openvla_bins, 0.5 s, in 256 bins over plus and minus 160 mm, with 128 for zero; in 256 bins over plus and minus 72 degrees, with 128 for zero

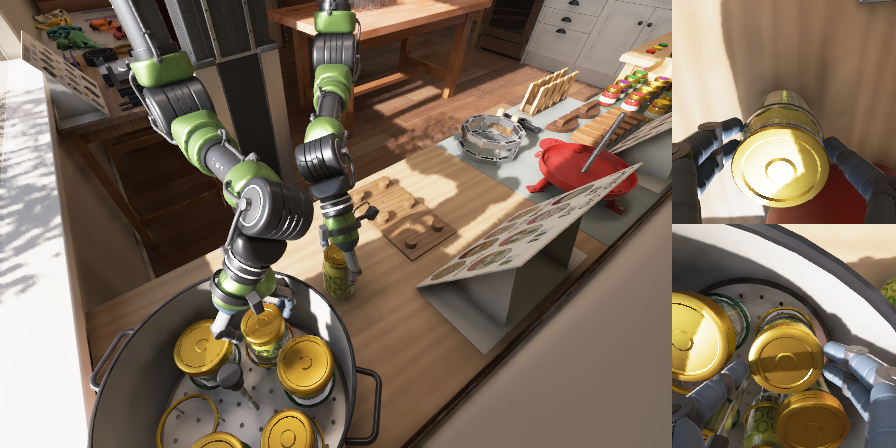R -129 167 527, 2 68 73, 80 -45 40, 71, tips 0 -43 145, 12 46 147, -12 46 147. L 10 84 663, 2 69 73, 44 65 -62, 76, tips 0 46 145, 12 -47 147, -12 -48 147. Base. Camera 641, -2 -68 -73

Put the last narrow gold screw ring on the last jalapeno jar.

85 85 90 131 129 123 155 128 125 129 128 126 128 128 127 128 147 70 89 129 124 124 202 128 137 128 128 120 128 128 121 128 128 128 128
